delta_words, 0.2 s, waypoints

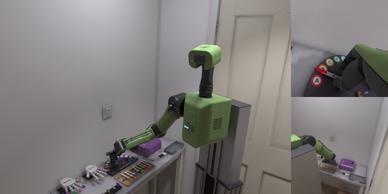R -207 864 1348, -3 100 6, -42 -7 91, 4, tips 15 33 124, 16 61 125, 7 43 74, -10 40 66. Base. Camera 902, 1 26 96, 100 -3 0

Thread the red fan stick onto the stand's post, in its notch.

R down 3 away 1 tipaway 0 close 1t500500500i500500500m500500500r500500499 B500500500
